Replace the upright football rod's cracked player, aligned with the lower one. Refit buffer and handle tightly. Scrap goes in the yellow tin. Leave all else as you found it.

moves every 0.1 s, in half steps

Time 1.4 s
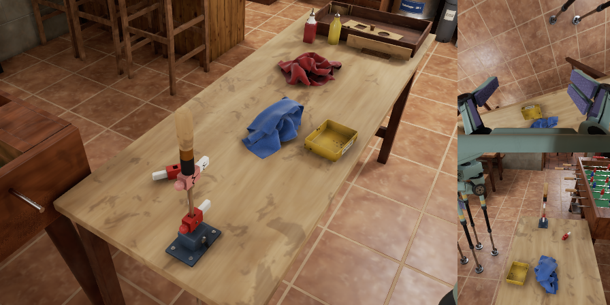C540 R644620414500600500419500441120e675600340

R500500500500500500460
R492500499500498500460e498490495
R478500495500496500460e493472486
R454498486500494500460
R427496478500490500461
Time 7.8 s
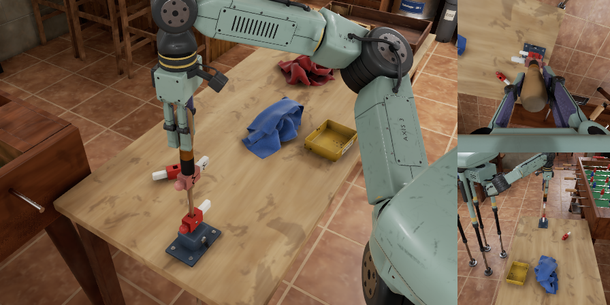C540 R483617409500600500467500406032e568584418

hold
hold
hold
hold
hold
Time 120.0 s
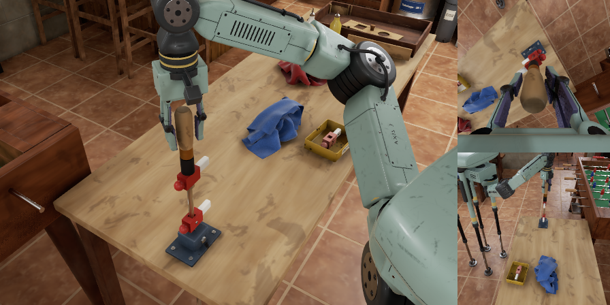C540 R483617409500600500411500454043e564593422

R500500500500392500500e495506502
R500500500500392500500e500498500
R500500500500390500500e500500500
R500498500500390500500e502492496
R500500500500392500500e497502501
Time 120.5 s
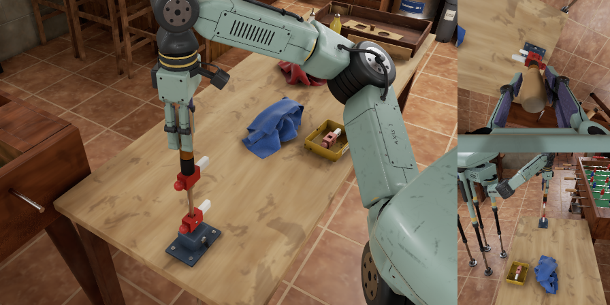C540 R483617409500600500487500401043e564593422

R500500500500390500500e500500500
R498500499500392500500e497504501
R500502500500390500500e500500500
R500500500500392500500e503496499
R500500500500390500500e503498499
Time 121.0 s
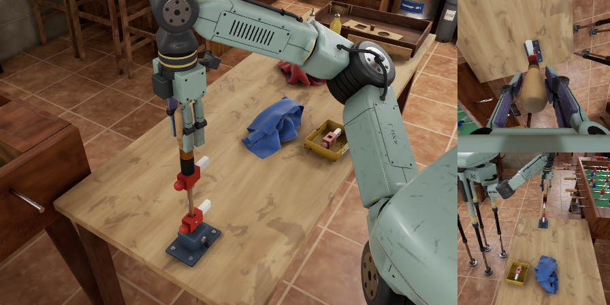C540 R483617409500600500567500426043e564593423

R500500500500390500500e501498498
R500500500500390500500e499504502
R500500500500392500500e500500500
R500500500500394500500e499504502
R500500500500390500500e503494497
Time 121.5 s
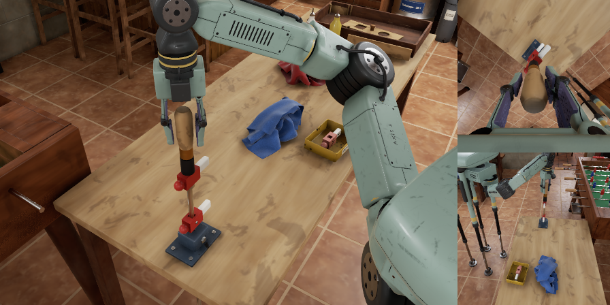C540 R483617409500600500597500523043e564593423

R500500500500390500500e499502502
R500500500500390500500e503498499
R500500500500400500500e499506502
R500500500500436500500
hold
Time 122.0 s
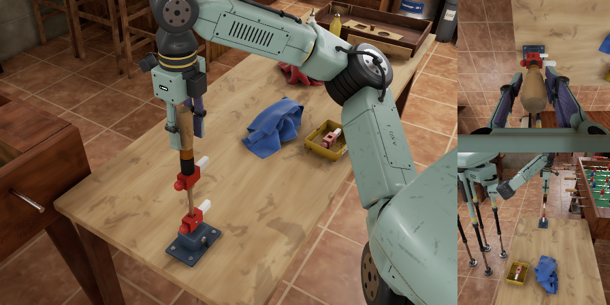C540 R483617409500600500553500585043e563594423

hold
R500500500500500500460
R500500500500500500460
R500500500500500500460
R500500500500500500461
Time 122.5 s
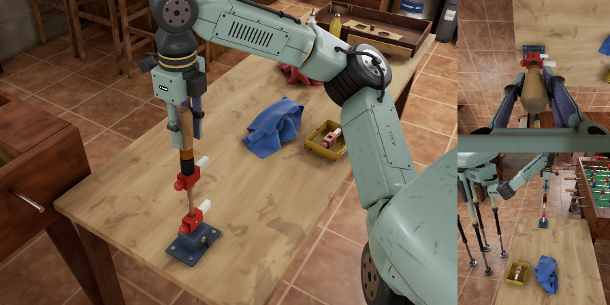C540 R483617409500600500553500585032e563594423

hold
hold
hold
hold
R500500500500508500500
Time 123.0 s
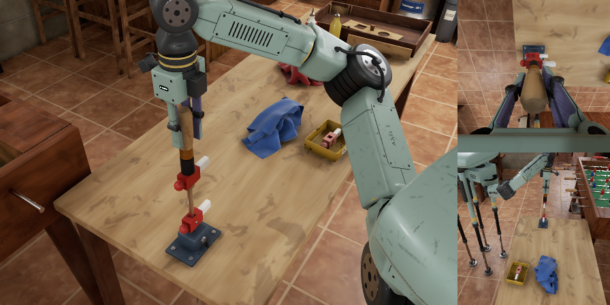C540 R483617409500600500553500585031e563594423

R500498500500544500500e512480492
R500498500500584500500
R500498500500602500500e522460481
R500498500500608500500
R500498500500608500500
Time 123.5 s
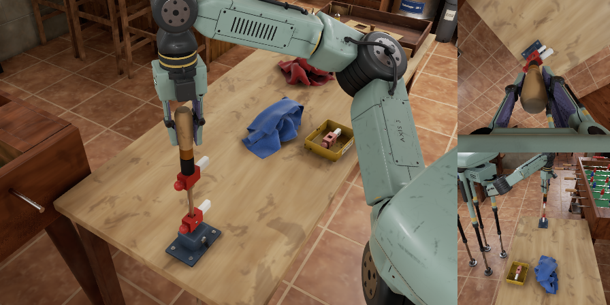C540 R483617409500600500597500524031e567587420

R500498500502608501500e509482491
R500498500502608501500e503494497
R500498500500610500500
R498498499500608500500e500500500
R498498499500608500500e499502502
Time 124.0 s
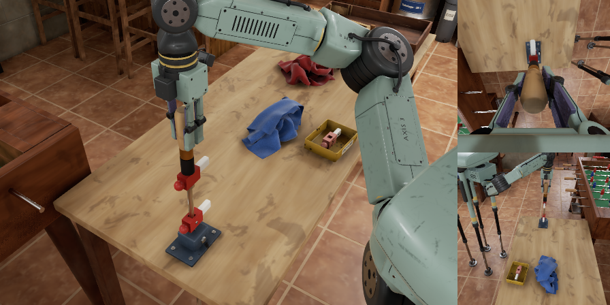C540 R483617409500600500581500441031e568584418

R498498499500608500500e499504502
R498498499500608500500e499504502
R498498499500610500500e501498498
R498498499500608500500e499502502
R498498499500610500500e500500500
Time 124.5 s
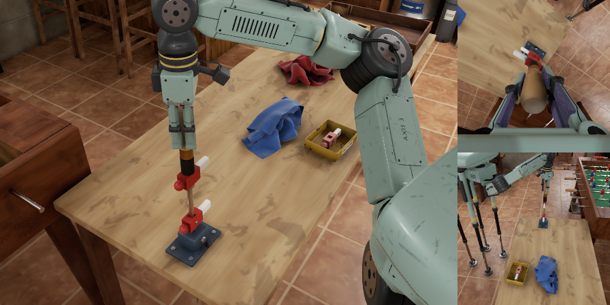C540 R483617409500600500497500400031e568585418

R498498499500608500500e500500500
R498498499500608500500e498500499
R498498499500610500500e501498498
R498498499500608500500e497504501
R498498499500608500500e498500499
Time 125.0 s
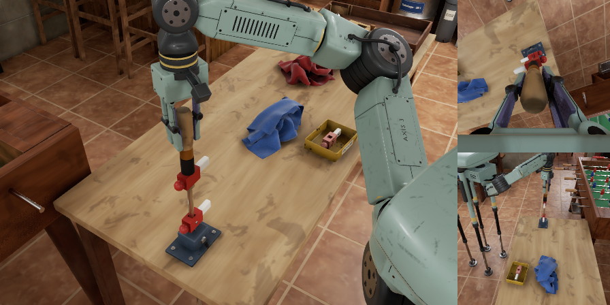C540 R483617409500600500412500453031e568585418

R498498499500610500500e497500501
R498498499500610500500e497500501
R500498500500608500500e498496499
R500498500501610498500e499496497
R500498500501610498500e501490494
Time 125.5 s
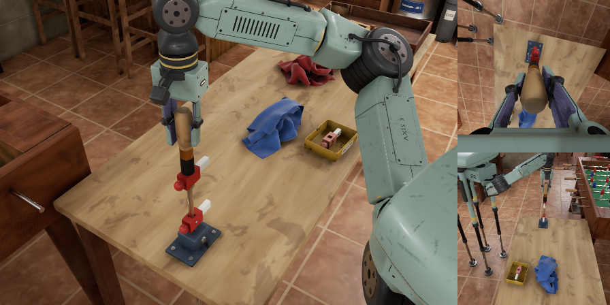C540 R483617409500600500407500537031e568585418

R500498500500604500500
R500498500500566500500
hold
hold
hold
R500498500500500500512
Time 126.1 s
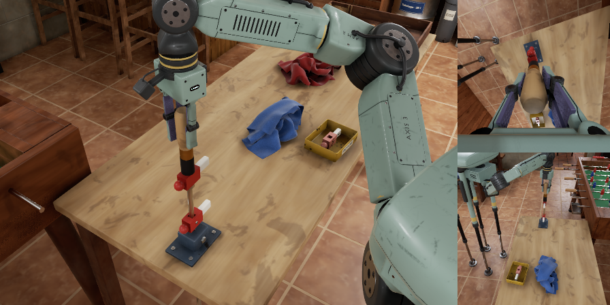C540 R483617409500600500436500577031e569582417

hold
hold
hold
hold
hold
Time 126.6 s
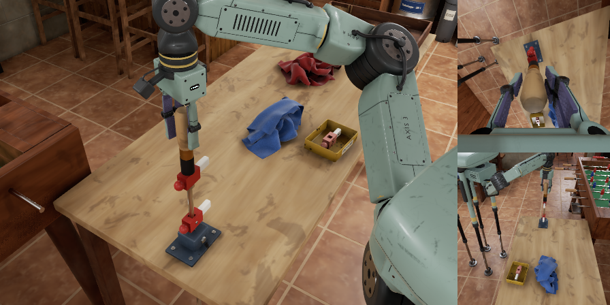C540 R483617409500600500436500577043e569582417

R500500500500478500500
R500500500500436500500
R500500500500404500500
R500500500500392500500e479540521
R500500500501392498500
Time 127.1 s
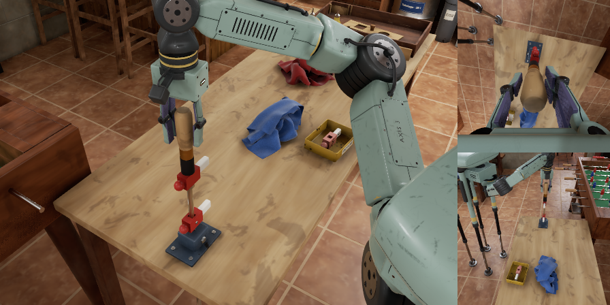C540 R483617409500600500405500530043e567589421

R500500500501390498500e480534515
R500502500500392500500e493512506
R500500500500392500500e497506503
R500498500500392500500e500500500
R498500499500392500500e501496498
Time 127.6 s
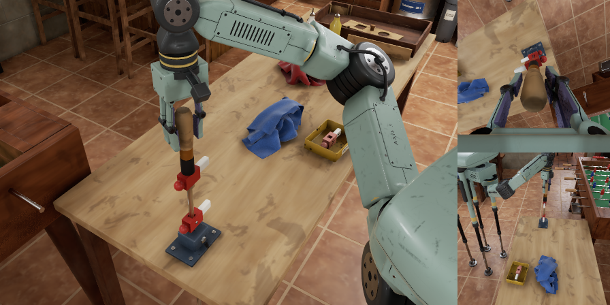C540 R483617409500600500421500438043e564593423

R499500502500392500500e502492496
R500500500500392500500e500500500
R500500500500390500500e497502501
R500500500500392500500e497504501
R500500500500390500500e502502501
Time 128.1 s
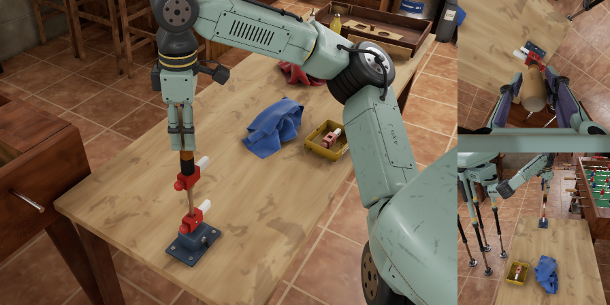C540 R483617409500600500507500400043e564593423

R500500500500392500500e503494497
R500500500500392500500e500500500
R500500500500392500500e500500500
R498500499500392500500e497506503
R500500500500392500500e503498499
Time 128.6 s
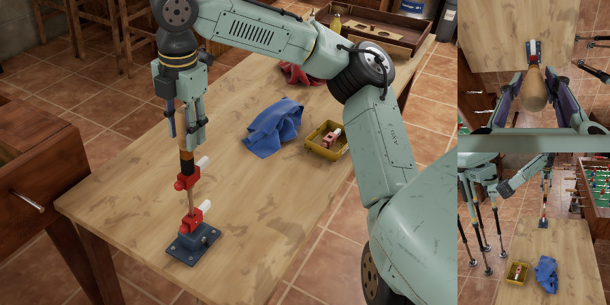C540 R483617409500600500586500449043e564593423

R500500500500392500500e500502500
R502500501500392500500e505496498
R500500500500390500500e499504502
R500500500500392500500e503498499
R498500499500390500500e497506503
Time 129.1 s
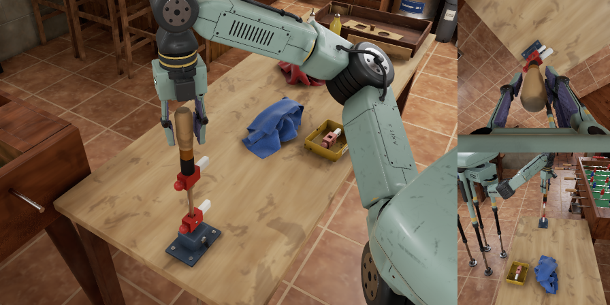C540 R483617409500600500591500541043e564593423

R500500500500390500500e502500501
R500500500500414500500e502502501
R502500501500458500500
R500500500
R500500500500498500500
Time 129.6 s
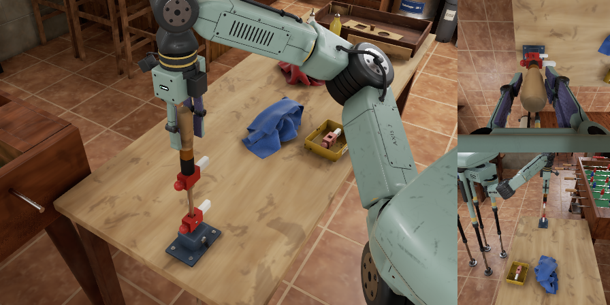C540 R483617409500600500553500585043e564594423

R500500500500500500460
R500500500500500500460
R500500500500500500460
hold
hold
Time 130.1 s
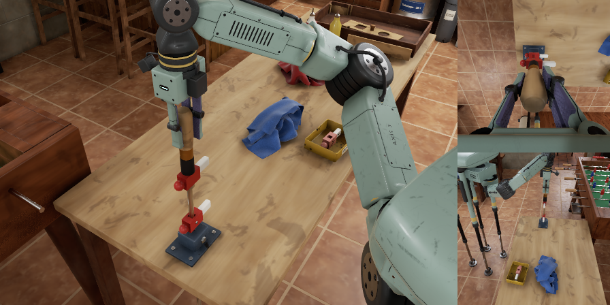C540 R483617409500600500553500585031e564594423

hold
hold
hold
R500500500500526500500
R500500500500570500500e514472489
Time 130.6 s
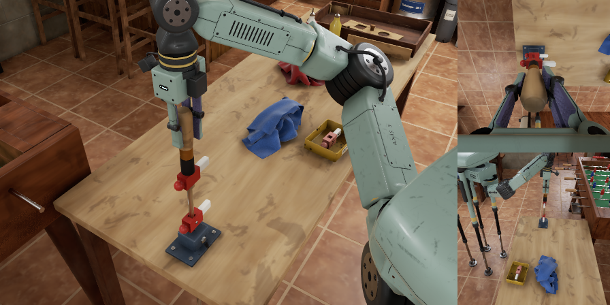C540 R483617409500600500554500584031e564593423

R500500500500602500500e522458481
R500500500500614500500e523454478
R500500500500616500500
R500500500500616500500e509480489
R500500500500616500500e501498498
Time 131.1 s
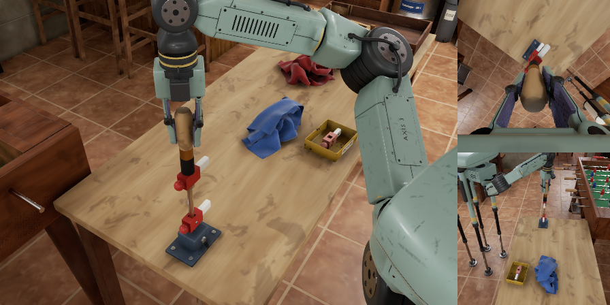C540 R483617409500600500600500509031e568584418

R500500500500618500500e498506504
R500500500500616500500e499502502
R498500499500614500500e497504503
R498500499500616500500e499496497
R498500499500618500500e498500499
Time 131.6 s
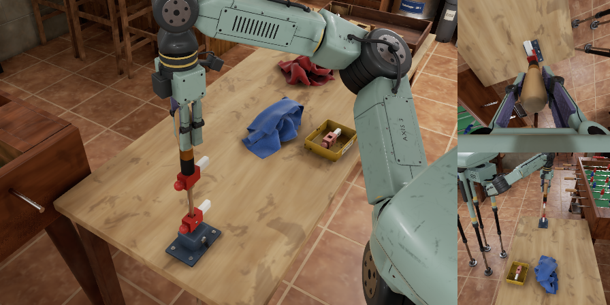C540 R483617409500600500551500414031e568585419

R498500499500618500500e501498498
R498500499500616500500e501496498
R498500499500616500500e498498499
R498500499500614500500e497504503
R498500499500618500500e497502501
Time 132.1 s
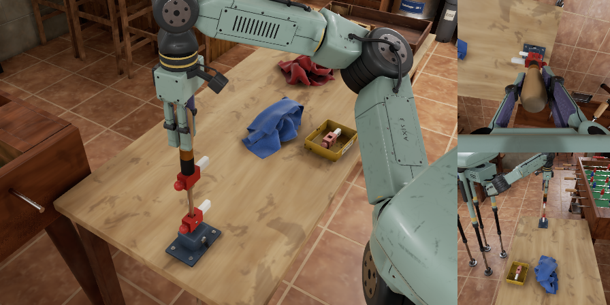C540 R483617409500600500452500412031e568585418

R498500499500616500500e497502501
R498498499500616500500e499496497
R498498499500616500500e498500499
R498498499500618500500e498498499
R500498500500616500500e499496497
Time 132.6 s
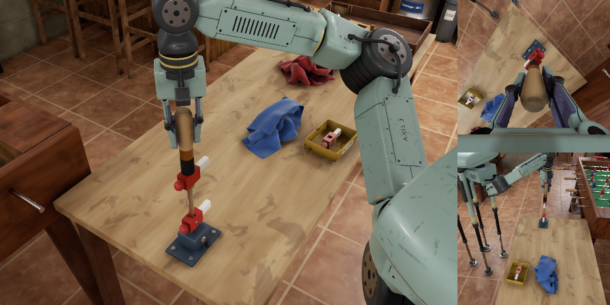C540 R483617409500600500401500485031e568585418

R500498500500602500500e501496498
R500498500500576500500e497506503
R500498500500554500500
R500498500500550500500
R500498500500548500500
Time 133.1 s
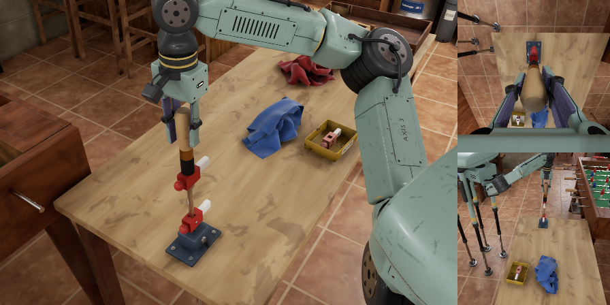C540 R483617409500600500418500558031e568584418

R500498500500548500500
R500498500500540500500
R500498500500524500500
hold
hold
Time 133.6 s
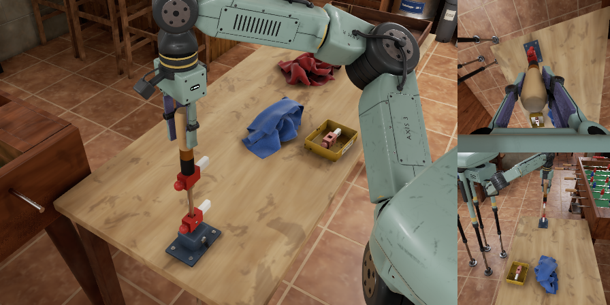C540 R483617409500600500436500576031e570581416

R500498500500502500512
hold
hold
hold
hold
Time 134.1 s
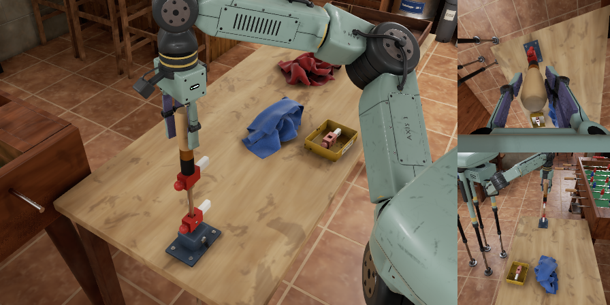C540 R483617409500600500436500577043e569581416

hold
R500500500500492500500
R500500500500454500500
R500502500500414500500e484534521
R500502500500392500500
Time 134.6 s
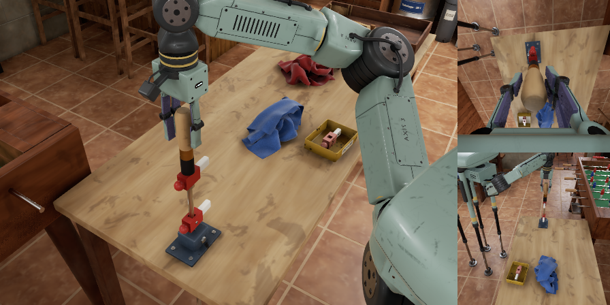C540 R483617409500600500416500554043e568585419

R500500500501396498500
R500500500501432498500
Re495506502
R500500500500496500500
R500500500500500500460
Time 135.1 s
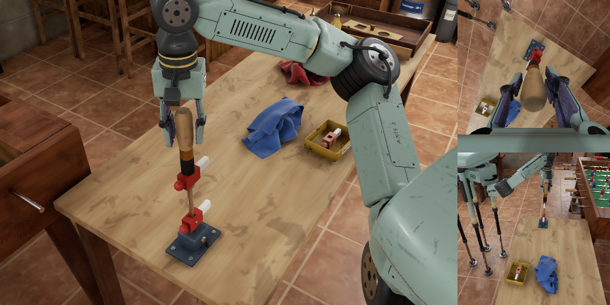C540 R483617409500600500400500507043e565591421

R500500500500500500460
R500500500500500500460
R500500500500500500462
hold
hold
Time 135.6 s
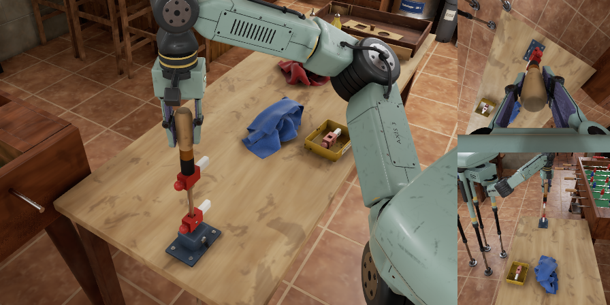C540 R483617409500600500400500507031e565591421

hold
hold
R500500500500506500500
R500500500500534500500
R500500500500564500500
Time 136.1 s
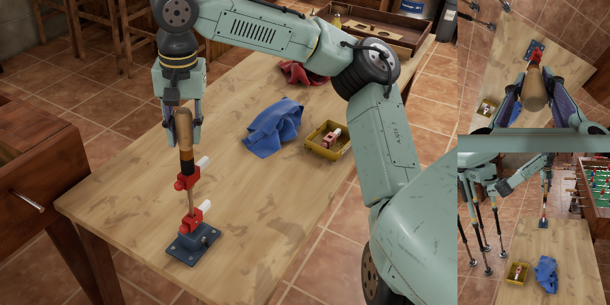C540 R483617409500600500401500514031e566590421

R499500502500570500500e514468484
R500500500500558500500
R500500500500552500500
R500500500500552500500
R498500499500550500500
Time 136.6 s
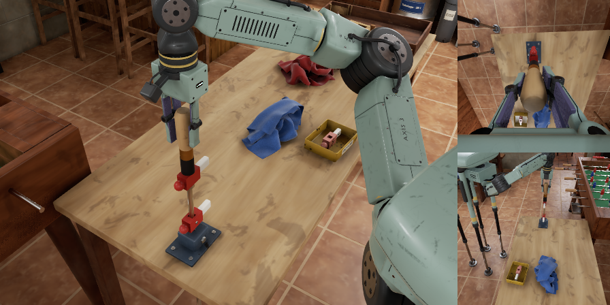C540 R483617409500600500418500557031e568584418

R500498500500546500500
R500498500500530500500
R500498500500514500500
hold
hold
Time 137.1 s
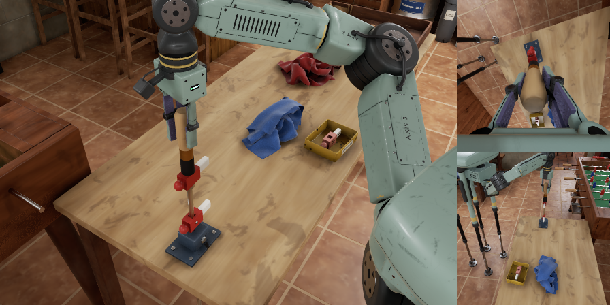C540 R483617409500600500435500576031e569582417

R500498500500502500519
hold
hold
hold
hold
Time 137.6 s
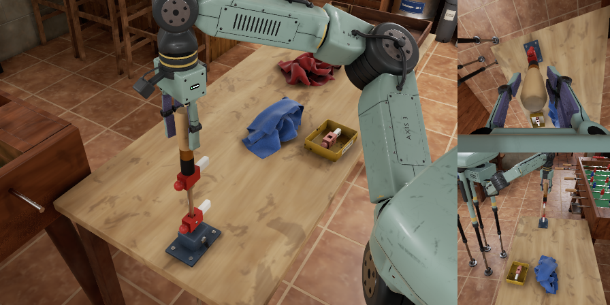C540 R483617409500600500436500577048e569582417

hold
R498500499500500500540
R491500491500496500540
R481500478500492500540e473510505
R463502457500486500540e450518508
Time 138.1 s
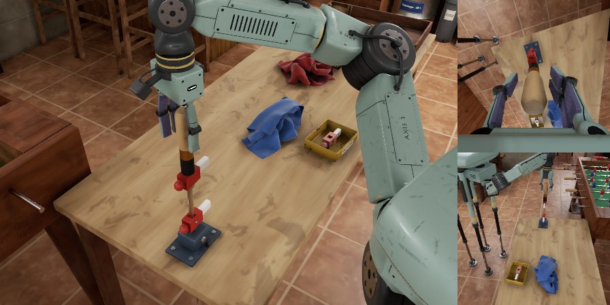C540 R481617407500600500434500575064e567582417

R447502437500480500540e434512501
R443500417500476500540
R447500408500474500539
R454500413500476500500
R462500428500480500500
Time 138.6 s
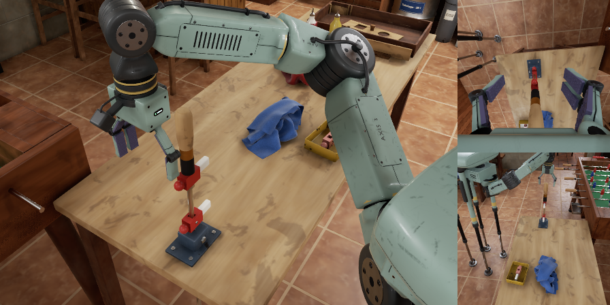C540 R468617388500600500420500560108e549583415

R474500451499486502500
R485500469499492502500
R493500486
R496500494
hold
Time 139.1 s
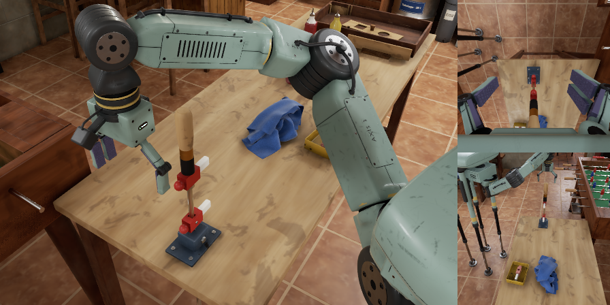C540 R464617380500600500416500555120e544583413

hold
hold
R500500500500498500500
hold
hold
hold
